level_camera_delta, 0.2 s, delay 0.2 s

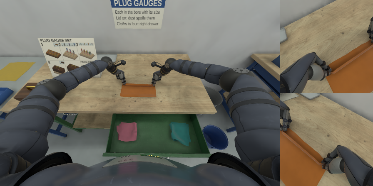R 110 569 496, -24 88 -40, -18 37 91, 0, tips 14 40 126, 24 50 126, 6 50 127, -10 44 56, -22 42 51. L -128 569 509, 25 88 -41, -17 -38 -91, 0, tips 14 -41 125, 24 -47 125, 8 -50 127, -10 -43 56, -22 -42 51. Base. Head 0 54. Camera 1493, 0 81 58, 100 0 0

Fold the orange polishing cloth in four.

R500498503t501501498i500504500m501505498r500497507l501498505 L500498503t501500499i500494501m499497498r500502506l501502505 B500500500
